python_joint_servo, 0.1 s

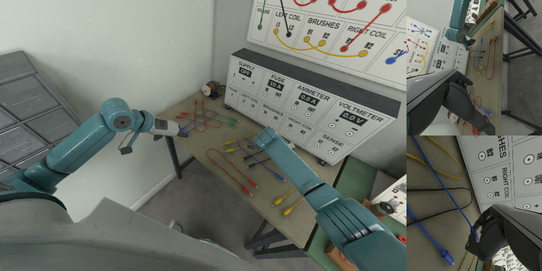R joints 48 3 -55 58 -10 -97 56, 535 -187 45, -23 -48 -85, 90 -44 0, 1, tips 18 34 106, 19 58 107, 6 44 67. L joints 3 47 -4 129 53 -70 -36, 407 272 163, 34 19 -92, -48 88 0, 71, tips 15 12 123, 15 -104 124, 6 -44 74. Torso joints 406. Base. Head 21 51. Camera 110 28 617, 59 23 -77, 36 -93 0
right.servo_j([0.831, 0.049, -0.962, 1.009, -0.177, -1.693, 0.975])
right.gripper.move(0.001)
right.move_thumb(0.018, 0.034, 0.106)
right.move_index(0.019, 0.058, 0.107)
right.move_middle(0.006, 0.044, 0.067)
left.servo_j([0.052, 0.822, -0.077, 2.260, 0.921, -1.218, -0.626])
left.gripper.move(0.071)
left.move_thumb(0.015, 0.012, 0.123)
left.move_index(0.015, -0.104, 0.124)
left.move_middle(0.006, -0.044, 0.074)
torso.move(0.406)
base.move(0.000, 0.000, 0.000)
head.move(0.370, 0.882)

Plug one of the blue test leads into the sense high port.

right.servo_j([0.857, 0.117, -0.982, 1.255, -0.157, -1.800, 0.798])
right.gripper.move(0.000)
right.move_thumb(0.018, 0.038, 0.104)
right.move_index(0.019, 0.054, 0.105)
right.move_middle(0.006, 0.044, 0.064)
left.servo_j([0.052, 0.822, -0.077, 2.260, 0.920, -1.218, -0.626])
left.move_index(0.015, -0.106, 0.124)
